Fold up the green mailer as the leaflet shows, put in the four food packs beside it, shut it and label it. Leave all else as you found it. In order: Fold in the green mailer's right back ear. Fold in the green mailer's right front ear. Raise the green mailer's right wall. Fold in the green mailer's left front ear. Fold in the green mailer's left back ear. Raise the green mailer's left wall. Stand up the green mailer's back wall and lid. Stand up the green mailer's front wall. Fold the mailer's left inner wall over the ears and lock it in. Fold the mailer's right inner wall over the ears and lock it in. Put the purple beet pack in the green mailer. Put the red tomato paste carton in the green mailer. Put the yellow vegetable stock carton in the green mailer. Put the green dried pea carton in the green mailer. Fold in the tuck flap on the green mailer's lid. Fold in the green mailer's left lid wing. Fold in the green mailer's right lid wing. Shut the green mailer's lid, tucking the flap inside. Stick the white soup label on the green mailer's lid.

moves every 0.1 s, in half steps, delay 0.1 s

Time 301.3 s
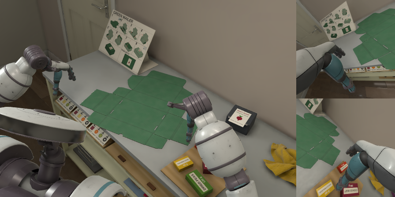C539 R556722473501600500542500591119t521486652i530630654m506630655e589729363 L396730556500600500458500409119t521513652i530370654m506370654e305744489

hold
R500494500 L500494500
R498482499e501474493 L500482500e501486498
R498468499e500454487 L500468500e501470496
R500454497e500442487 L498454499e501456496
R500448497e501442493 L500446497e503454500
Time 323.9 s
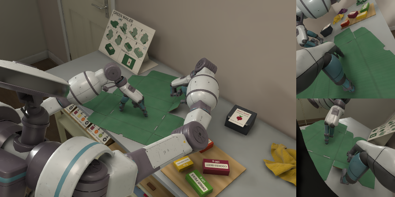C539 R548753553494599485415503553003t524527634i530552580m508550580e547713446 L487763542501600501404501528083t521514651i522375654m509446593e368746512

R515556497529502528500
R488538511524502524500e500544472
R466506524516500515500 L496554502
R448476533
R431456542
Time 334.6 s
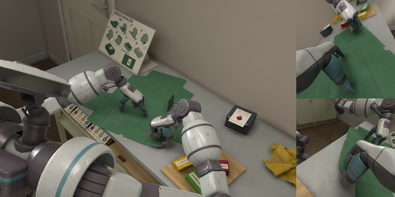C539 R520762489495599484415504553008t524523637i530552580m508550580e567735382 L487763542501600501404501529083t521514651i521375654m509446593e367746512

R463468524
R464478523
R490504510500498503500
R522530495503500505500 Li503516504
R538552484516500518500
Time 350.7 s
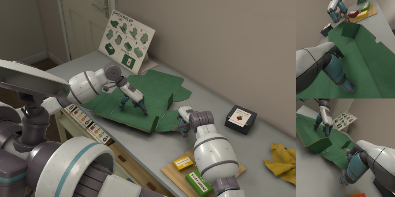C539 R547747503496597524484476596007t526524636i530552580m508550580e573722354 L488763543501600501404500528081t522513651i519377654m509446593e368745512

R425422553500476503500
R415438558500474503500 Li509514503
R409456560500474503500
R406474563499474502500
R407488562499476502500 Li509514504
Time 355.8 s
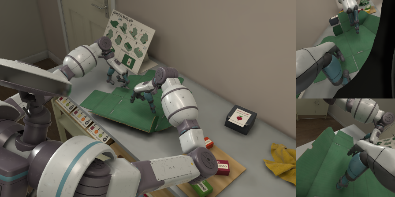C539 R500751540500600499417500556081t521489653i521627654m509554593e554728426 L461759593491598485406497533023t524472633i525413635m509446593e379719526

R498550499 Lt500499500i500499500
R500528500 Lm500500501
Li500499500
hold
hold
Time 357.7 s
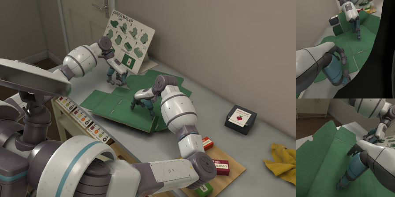C539 R501760540500600500417500556081t521489653i521627654m509554593e553732424 L461759594491598485406497533006t524471633i531439621m508450580e379719526

Li499508490
Li499507489
Li499506489
Li499505489
R502510501 Li499504489
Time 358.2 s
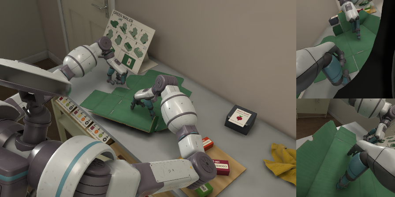C539 R501760540500600500417500556081t521489653i521627654m509554593e553732424 L461759594491598485406497533000t524471633i529452603m507450580e379719526

R500522500 Li500503490
R500528500 Li500501492
R500528500 Li500499494
R500538500 Li500498496
R503544500t501502501 Li500497496
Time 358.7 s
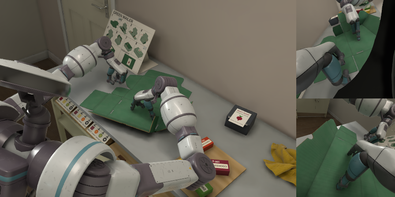C539 R500762540500600500417500556082t521488652i521627654m509554593e553733424 L461758593491598485406497533000t524471633i529456588m507450580e379719526

R503544500 Li501497496
Rt502503501 Li501497497
Ri501497501 Li501497497
Rt501507502i501494502m500500497 Li500497497
Rt501505502i501496502m500499496 L502506507i500497498
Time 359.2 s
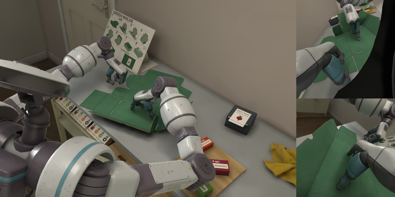C539 R500762540500600500417500556082t520487652i520626654m509554593e553733424 L461758593491598485406497533000t524471633i530451582m507450580e379719526

R504548501i501497501m500500496 L504520511
R504550501m500500496 L507534513
L510542516500502500500
R506552499t501505502i501499501 L510540516
Rt501504501i501500500m500500501 L507526511
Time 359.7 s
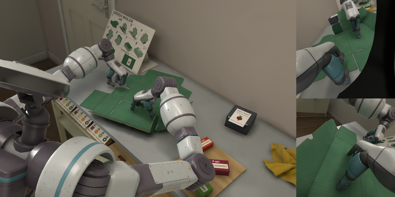C539 R500762540500600501417499556083t520486652i520625654m509554587e553734424 L461763594491599485406497533002t524471633i530448580m507450580e381719526

hold
R504552501m500500502 L502506507
Rm500500502
L504506508499500502500
Ri501500500m500500502 L504510508
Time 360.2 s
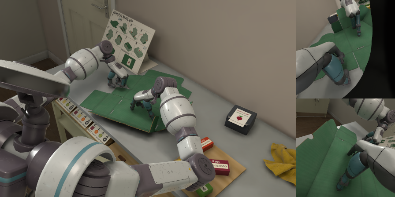C539 R500762540500600501417499556082t520487652i520626654m509554589e553734424 L462766595491599485406497534002t524471633i530448580m507450580e383720526

L505514509
L505518509499500502500
L504518508
L503518505
Rt501502501 L503518505
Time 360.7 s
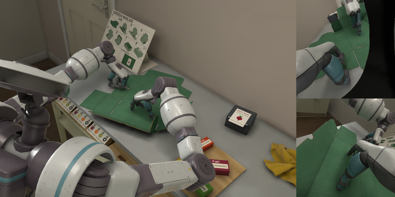C539 R500762540500600501417499556082t520487652i520627653m509554590e553734424 L462768596490598485406496534002t524471633i530448580m507450580e385719526

L503506505
hold
Rm500500501
hold
hold
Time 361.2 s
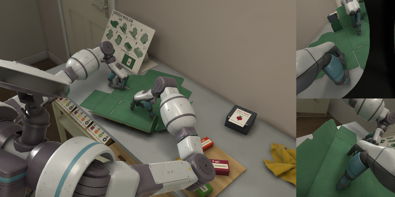C539 R500762540500600501417499556083t520486652i520627653m509554591e553734424 L462768596490598485406496534002t524471633i530448580m507450580e385719526

hold
L509508505
L513510503
L516510500
L516510500
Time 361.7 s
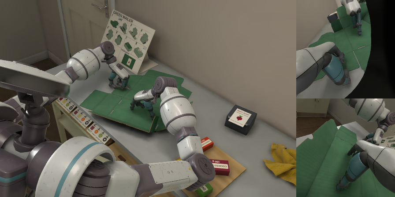C539 R500762540500600501417499556083t520486652i520627653m509554591e553734424 L463768595490598485406496534002t524471633i530448580m507450580e386719526

L513510500
L512510502
hold
hold
hold
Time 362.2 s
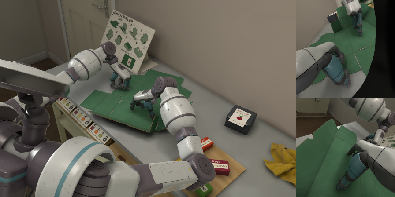C539 R500762540500600501417499556083t520486652i520627653m509554591e553734424 L465768594490598485406496534002t524471633i530448580m507450580e387719525

L505510504
L508510503
hold
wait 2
L506510505
L508510503
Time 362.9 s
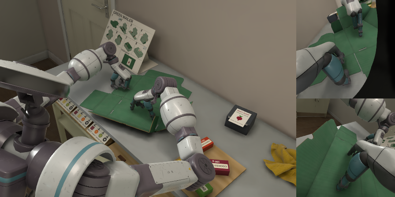C539 R500762540500600501417499556083t520486652i520627653m509554591e553734424 L466768594490598485406496534002t524471633i530448580m507450580e387719525

hold
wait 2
L506510505
L508510503
hold
hold
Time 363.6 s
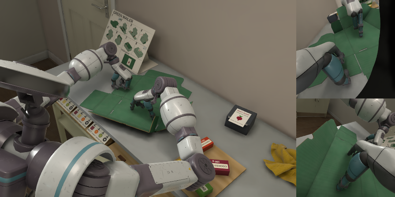C539 R500762540500600501417499556083t520486652i520627653m509554591e553734424 L467768593490598485406496534002t524471633i530448580m507450580e388719525

L503508505
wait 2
L503498505498500499500
L506486505
L509476505
L512474502
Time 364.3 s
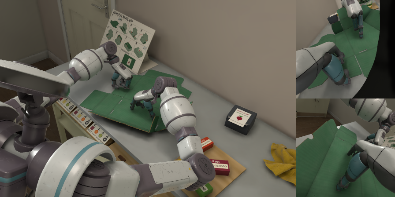C539 R500762540500600501417499556083t520486652i520627653m509554591e553734424 L468765593491598485406497534002t524471633i530448580m507450580e387719525

L516470500
L522466497
L528466494
L527474496
L502496507
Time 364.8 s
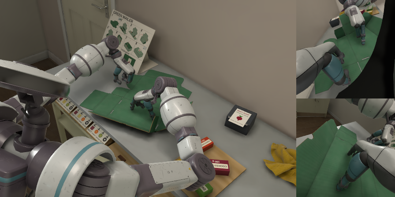C539 R500762540500600501417499556083t520486652i520627653m509554591e553734424 L472755591491598485406497534002t524471633i530448580m507450580e389716526

L474518520497500498500
L455536528497500488500
L455546528498500473500
L470550522497498462500
L491548511494498459500
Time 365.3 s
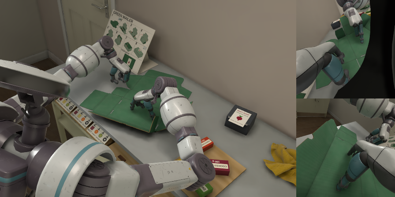C539 R500762540500600501417499556083t520486652i520627653m509554591e553733424 L466758594501599485406506534002t524471633i530448580m507450580e383720525

L517530498494498472500
L540504488497500488500e502512494
L548472485e509494502
L545454485
L551454482
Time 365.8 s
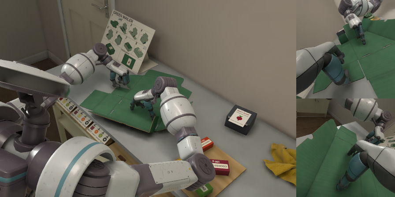C539 R500762540500600501417499556084t520486652i520627653m509554591e553734424 L471760592522596483409526533002t524471633i530448580m507450580e380727522

L562468477
L570488474501500506500
L574510472503500512500
L570530474506500518500
L564544477508500519500
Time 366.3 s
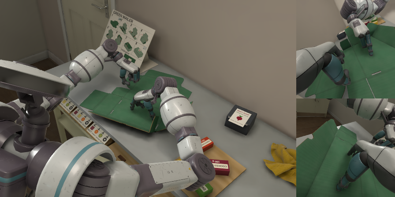C539 R500762540500600501417499556084t520486652i520627653m509554591e553734424 L487752585517597484408522533002t524471633i530448580m507450580e388725522

L551552484506500518500
L537554489506500515500
L527552496507500513500
L518548499506500512500
L512532502
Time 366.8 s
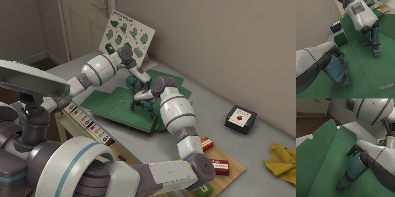C539 R500762540500600501417499556084t520486652i520627653m509554591e553734424 L498764580502599490406505534002t524471633i530448580m507450580e398725520

hold
hold
hold
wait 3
L502504507
L495486509497500495500
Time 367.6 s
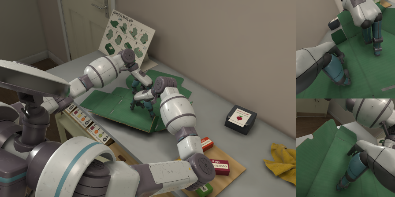C539 R500762540500600501417499556084t520486652i520627653m509554591e553734424 L499767579499600491406502534002t524471633i530448580m507450580e400725520

L487466513493500489500
L477456520493500487500
L470456522492500484500
L462468526492500484500e460500509
L462480526493500487500
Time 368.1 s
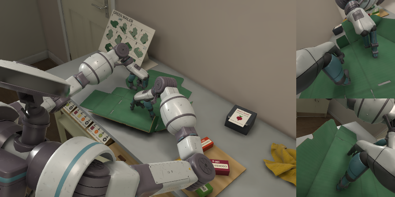C539 R500762540500600501417499556084t520486652i520627653m509554591e553734424 L494756581509599487407513534002t524471633i530448580m507450580e394725521

L467490525493500489500
L474498520495500491500
L474502520496500492500
L474506520497500495500
L475510521497500498500
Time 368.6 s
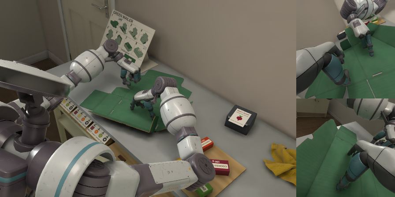C539 R500762540500600501417499556084t520486652i520627653m509554591e553733424 L485751586520597484409524533002t524471633i530448580m507450580e386726522

L476512517498500499500
L473510499
L466506475500500503500
L455502451499500504500
L444496435498500506500
